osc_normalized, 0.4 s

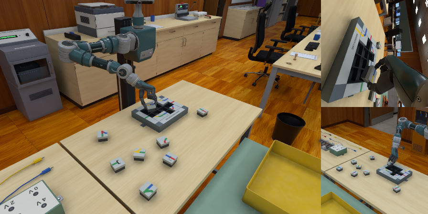R 439 -341 941, 52 -30 -80, 50 86 0, 26, tips 15 19 124, 16 75 126, 6 45 62, -10 42 56, -22 41 51. Base. Camera 1041 -1070 1515, -50 69 -53, 79 61 4

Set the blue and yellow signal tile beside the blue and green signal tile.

[0.079, 0.172, -0.032, -0.001, 0.002, 0.448, 0.76, 0.000, 0.000, 0.000, 0.000, 0.000, 0.000, 0.000, 0.000, 0.000, 0.000, 0.000, 0.000, 0.000, 0.000, 0.000, 0.000, 0.000, 0.000]
